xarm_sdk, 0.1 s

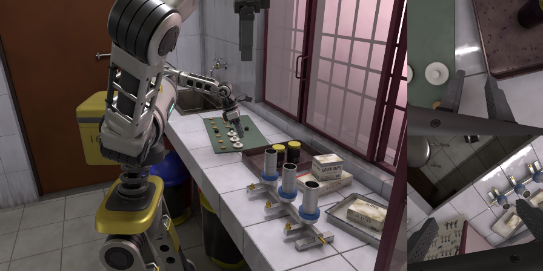R 303 -157 1396, 0 0 -100, 0 100 0, 110. L 324 486 932, 34 -3 -94, -2 -100 2, 30. Base. Camera 267 -850 1506, -7 91 -40, 100 6 -4
right.set_servo_cartesian([303.4, -157.3, 1395.9, 180.0, 0.0, -180.0])
right.set_gripper_position(850)
left.set_servo_cartesian([323.8, 486.2, 932.4, 178.7, -19.9, -0.7])
left.set_gripper_position(229)
base.move(0.0, 0.0, 0.0)

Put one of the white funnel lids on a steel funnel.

right.set_servo_cartesian([303.5, -157.3, 1395.8, 180.0, 0.0, -180.0])
left.set_servo_cartesian([316.6, 529.7, 926.0, 179.6, -17.6, 4.7])
